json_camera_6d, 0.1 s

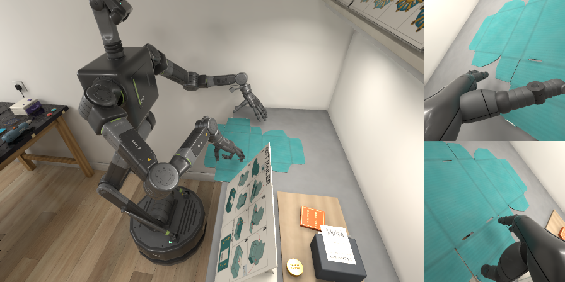R 60 81 1046, -9 78 61, 98 -5 20, 96, tips 15 13 124, 23 122 116, 4 136 116, -14 121 116, -16 28 70. L 228 -159 1346, -3 72 69, -70 -51 50, 96, tips 115 -7 66, 25 -134 107, 4 -153 102, -18 -145 97, -39 -125 83. Base. Camera 1606, -4 -77 -64
{"right": {"position": [0.060, 0.081, 1.046], "rotation": [-0.191, -0.617, 0.763, 0.978, -0.051, 0.203], "gripper": 0.096, "thumb": [0.015, 0.013, 0.124], "index": [0.023, 0.122, 0.116], "middle": [0.004, 0.136, 0.116], "ring": [-0.014, 0.121, 0.116], "little": [-0.016, 0.028, 0.070]}, "left": {"position": [0.228, -0.159, 1.346], "rotation": [-0.716, 0.468, -0.517, -0.697, -0.512, 0.502], "gripper": 0.096, "thumb": [0.115, -0.007, 0.066], "index": [0.025, -0.134, 0.107], "middle": [0.004, -0.153, 0.102], "ring": [-0.018, -0.145, 0.097], "little": [-0.039, -0.125, 0.083]}, "base": [0.000, 0.000, 0.000]}

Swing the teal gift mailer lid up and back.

{"right": {"position": [0.045, 0.058, 1.078], "rotation": [-0.301, -0.596, 0.745, 0.950, -0.119, 0.289], "gripper": 0.096, "thumb": [0.015, 0.013, 0.124], "index": [0.023, 0.124, 0.116], "middle": [0.004, 0.136, 0.116], "ring": [-0.014, 0.121, 0.116], "little": [-0.017, 0.029, 0.066]}, "left": {"position": [0.258, -0.146, 1.363], "rotation": [-0.806, 0.405, -0.431, -0.592, -0.555, 0.584], "gripper": 0.096, "thumb": [0.122, -0.015, 0.050], "index": [0.026, -0.139, 0.102], "middle": [0.004, -0.153, 0.102], "ring": [-0.018, -0.145, 0.097], "little": [-0.039, -0.125, 0.083]}, "base": [0.000, 0.000, 0.000]}
